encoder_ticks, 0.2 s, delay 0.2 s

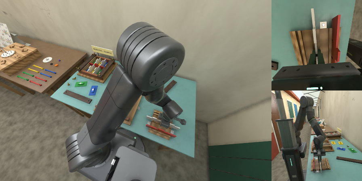R joints 128 46 101 0 33 52, -256 -301 40, 0 0 -100, -1 100 0, 6. Torso joints 501. Base. Head -68 56. Camera -146 -68 710, 21 -52 -83, -93 -37 0
3501,2576,3194,2046,2423,2635,6,501,0,0,2048,1271,2686

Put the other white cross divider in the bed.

3497,2548,3196,2046,2448,2639,0,501,0,0,2048,1271,2686
